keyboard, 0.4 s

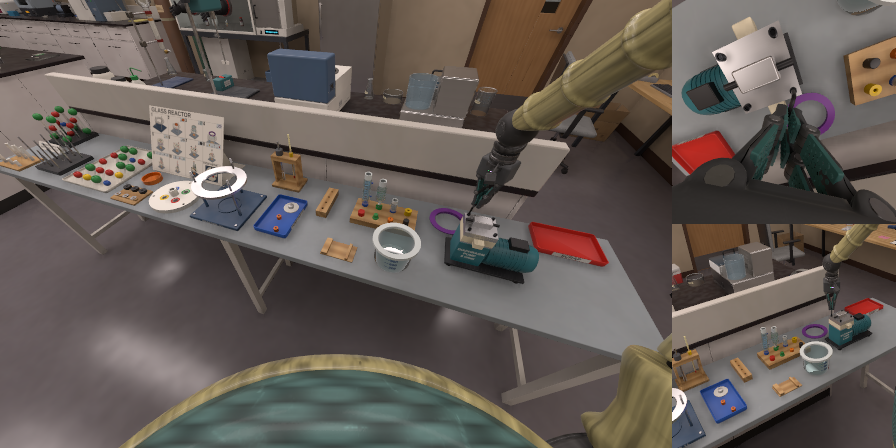R 453 488 578, 7 100 3, -55 2 83, 4. Base. Head 0 46. Camera 695, 0 72 70, 100 0 0

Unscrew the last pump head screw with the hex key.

> a27 w15 q48 x4
